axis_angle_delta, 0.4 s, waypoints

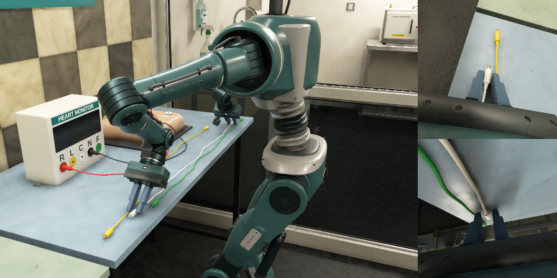R 291 -439 16, 0 -69 -72, 100 1 0, 20. L 284 377 17, 0 71 -70, 100 1 1, 17. Base. Camera -223 1132 538, 35 -87 -35, -93 -37 1

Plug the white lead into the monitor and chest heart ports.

right position: 0.0 0.0 -0.2; rotation: -0.03 0.99 -0.10 0.1; gripper: 1.6
left position: 0.0 0.0 -0.2; rotation: -0.26 0.97 0.02 0.6
base: 0.0 0.0 0.0
